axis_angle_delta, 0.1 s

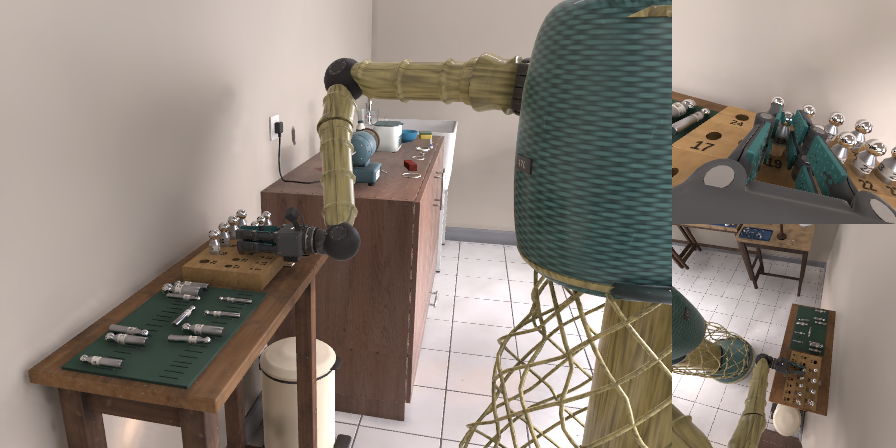R 728 -295 77, 94 -33 -5, -33 -94 0, 18. Camera 631 941 510, -9 -95 -31, -100 9 0

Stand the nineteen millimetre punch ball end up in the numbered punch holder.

position: 0.0 0.0 -0.7; rotation: -0.83 -0.55 -0.10 0.1; gripper: 0.0
